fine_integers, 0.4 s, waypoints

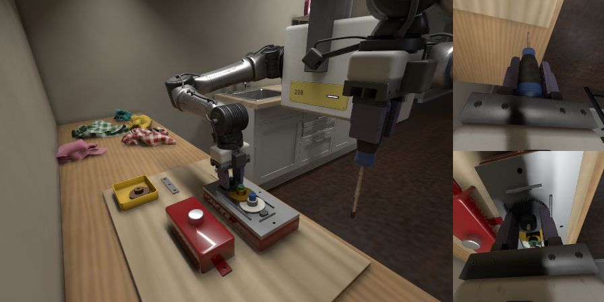R 429 -11 99, 0 0 -100, -100 3 0, 36. L 407 303 317, 0 0 -100, -100 3 0, 29. Base. Camera 761 436 427, -53 -75 -40, -80 59 -3
42874,-1120,9920,-21846,22548,32,3631,40681,30278,31736,21870,-22542,5,2877,0,0,0

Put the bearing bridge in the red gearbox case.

42994,-1366,12876,-21848,22549,28,3631,40685,30271,31768,21870,-22542,8,30,2,-18,-4
